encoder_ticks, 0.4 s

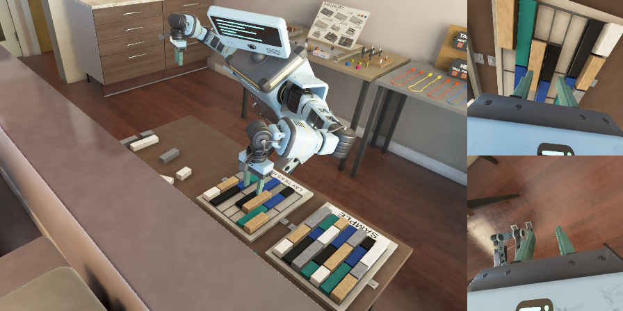R joints 160 86 -93 120 -71 115 -142, 364 -437 166, 0 1 -100, 0 -100 -1, 41. L joints 131 80 -82 95 92 -103 32, 471 525 79, 0 0 -100, 28 -96 0, 47. Torso joints 269. Base. Camera 996 1269 842, -42 -70 -58, -88 47 6
3866,3030,990,3411,1238,3359,429,41,3533,2954,1117,3123,3094,875,2407,47,269,0,0,2048

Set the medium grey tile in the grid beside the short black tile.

3868,3028,992,3409,1240,3362,430,41,3572,2834,1082,3153,3124,882,2588,47,267,0,0,2048
